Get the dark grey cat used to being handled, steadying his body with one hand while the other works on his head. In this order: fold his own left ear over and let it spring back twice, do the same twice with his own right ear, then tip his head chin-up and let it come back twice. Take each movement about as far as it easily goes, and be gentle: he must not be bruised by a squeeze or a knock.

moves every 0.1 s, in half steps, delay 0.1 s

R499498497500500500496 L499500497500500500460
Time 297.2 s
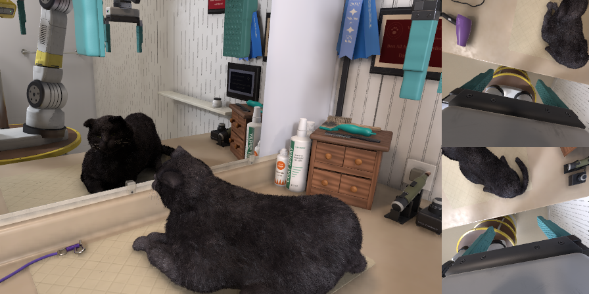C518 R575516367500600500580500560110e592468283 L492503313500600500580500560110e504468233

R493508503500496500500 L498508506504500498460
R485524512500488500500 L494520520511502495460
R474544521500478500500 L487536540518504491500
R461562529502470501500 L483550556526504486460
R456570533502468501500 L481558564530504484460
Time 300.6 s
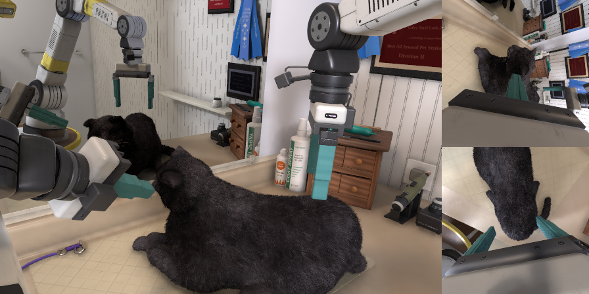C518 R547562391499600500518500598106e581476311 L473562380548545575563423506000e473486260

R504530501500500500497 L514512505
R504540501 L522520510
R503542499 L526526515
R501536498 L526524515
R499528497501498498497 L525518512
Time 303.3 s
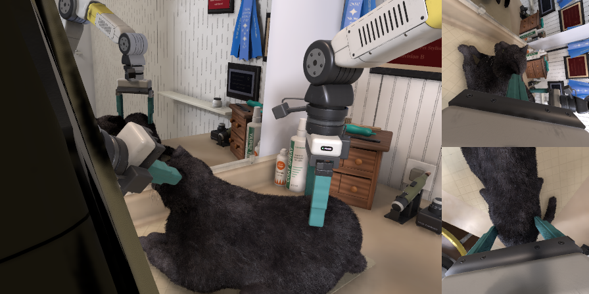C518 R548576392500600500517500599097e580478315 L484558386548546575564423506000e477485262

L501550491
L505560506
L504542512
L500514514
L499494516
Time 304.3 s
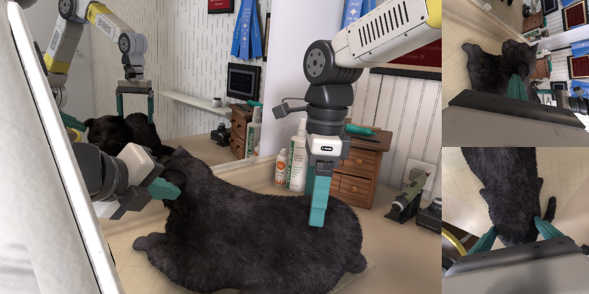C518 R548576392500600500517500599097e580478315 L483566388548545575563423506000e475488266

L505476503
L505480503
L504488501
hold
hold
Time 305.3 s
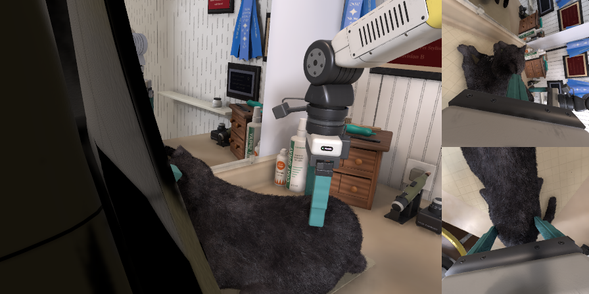C518 R548576392500600500517500599097e580478315 L483556386549545575564423504000e478484262

L472474556518522512500
L470486569521524512500
L472498573523524513500
L478510572523522513500
L485516572523522513500
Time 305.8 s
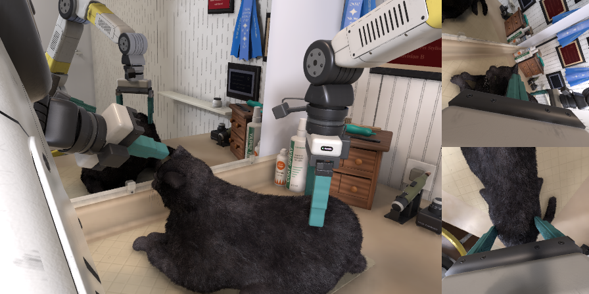C518 R548576392500600500517500599097e580478315 L476552403559539571571433478000e470498277

L499520569523520513500
L511518563520518513500
L523512547517516511500
L529508532514512507500
L529502517511510505500
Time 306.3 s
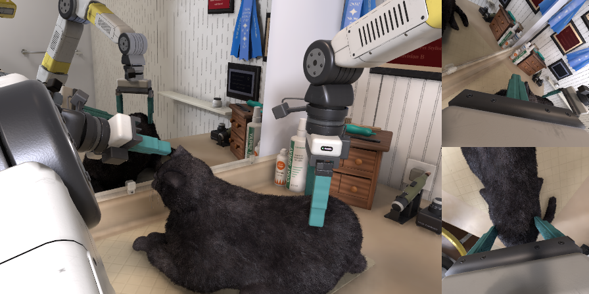C518 R548576392500600500517500599097e580477314 L477557421568534565571448453000e467523296

L523496506508506503500
L519496493
L517496482502500501500
L511490476
L508484474
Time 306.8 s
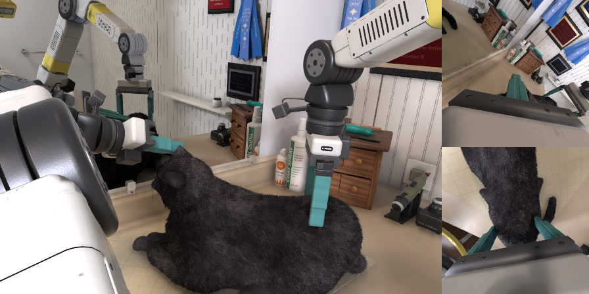C518 R548576392500600500517500599097e580478314 L483557422570532564570452447000e469524297

L509482470
L508484467
L507488468
L505490475e504482491
L503494481
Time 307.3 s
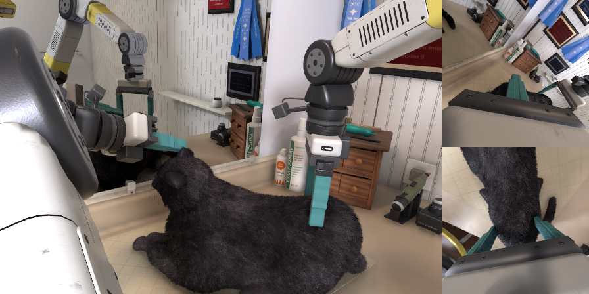C518 R548576392500600500517500599097e580478314 L485553415570532564570453447000e468514290

L501494488
L493480496
L489468505
L489480524
L490506539
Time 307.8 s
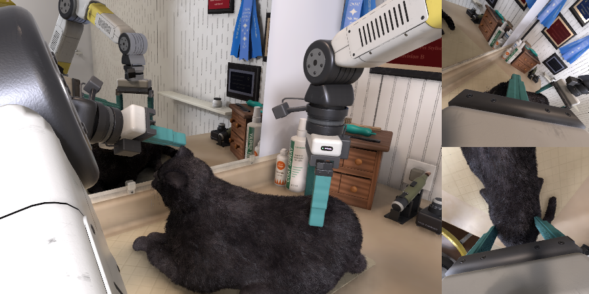C518 R548576392500600500517500599097e580478315 L484549414570532564570453447000e469512290

L492530543
L494540537
L493534517
L496522495
L504508483
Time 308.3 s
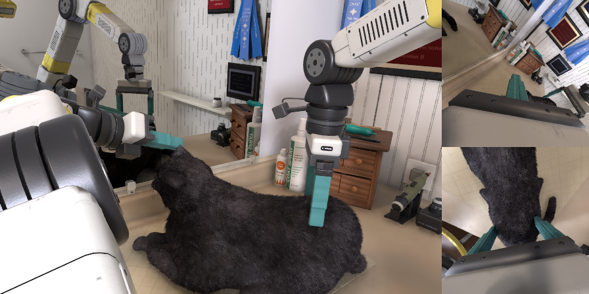C518 R548576392500600500517500599097e580477314 L482556424570533563570453447000e470528300

L512498479
L513490477
L510484475
L509482470
L509484465
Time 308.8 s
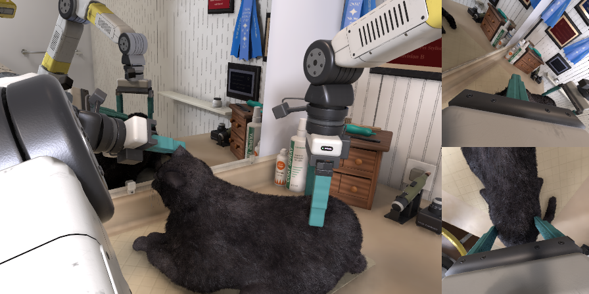C518 R548576392500600500517500599097e580478314 L484556420570532564570453447000e469520295

L507488468
L505490475
L503492481
hold
hold
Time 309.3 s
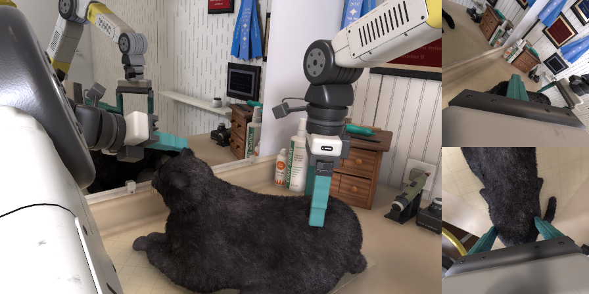C518 R548576392500600500517500599097e580478314 L485553414570532564570453447000e468512289

hold
L494482498
L486468503
L476476503500500500500
L466500504501496498500
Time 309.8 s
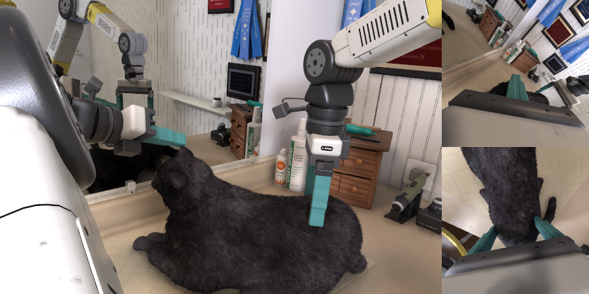C518 R548576392500600500517500599097e580478314 L484549414570532564570453447000e468512290

L455524506501494498500
L448542508501492498500
L448554508501490498500
L457560507503490499500
L465566505503490499500
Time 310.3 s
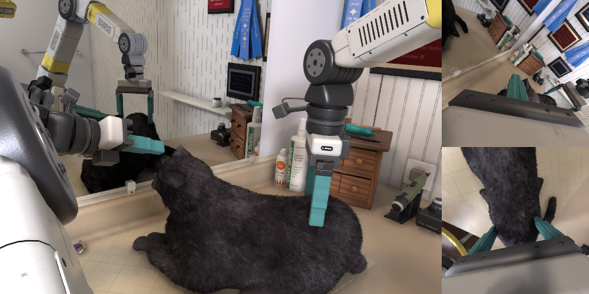C518 R548576392500600500517500599097e580478314 L471557417567531568573452451000e464521292

L473570504501490498500
L486574500501492498500e488528507
L498574496503492499500
L514566490503490499500
L527554485501490498500
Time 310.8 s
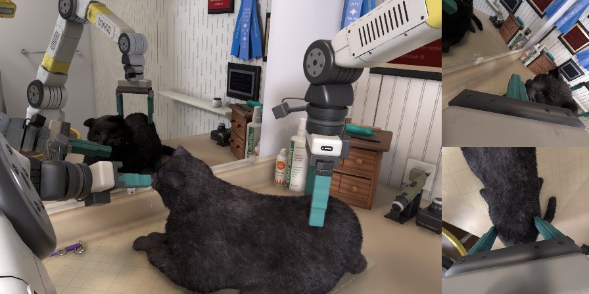C518 R548576392500600500517500599097e580478314 L466577418561529574576452456000e459527292

L535534480500492500500
L537520481500496500500
L532510485500498500500
L523502487500498500500
L516488491500498500500
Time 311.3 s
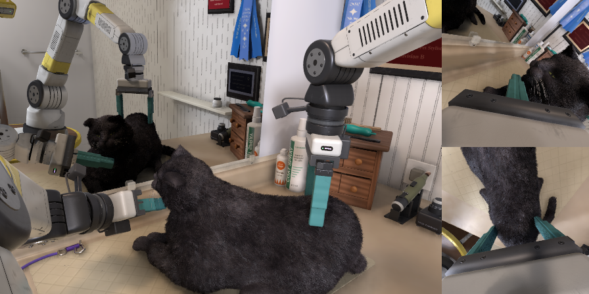C518 R548576392500600500517500599097e580478315 L474587415557528578578452460000e457523288

L508478496
L503472495
L502472494
L500470493
L503468492
